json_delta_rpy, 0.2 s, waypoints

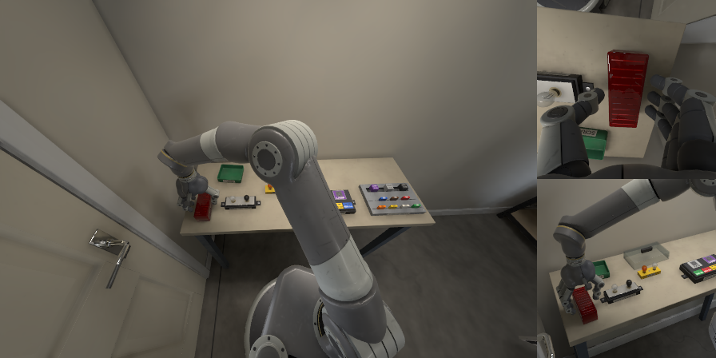R 300 584 52, 0 0 -100, -40 92 0, 74, tips 0 -50 176, 30 47 178, 0 47 178, -30 47 178. Base. Camera 11 181 729, 58 20 -79, 32 -95 0

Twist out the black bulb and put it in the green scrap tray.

{"arm": {"position": {"x": 0.7, "y": -1.7, "z": 34.8}, "rotation": {"roll": -0.1, "pitch": 0.0, "yaw": 0.0}, "grip": 0.51, "thumb": {"thumb_x": 0.0, "thumb_y": -1.3, "thumb_z": -0.1}, "index": {"index_x": 0.0, "index_y": 2.8, "index_z": -0.1}, "middle": {"middle_x": 0.0, "middle_y": 2.8, "middle_z": -0.1}, "ring": {"ring_x": 0.0, "ring_y": 2.8, "ring_z": -0.1}}, "base": {"forward": -0.1, "left": 0.0, "turn_left": 0.0}}
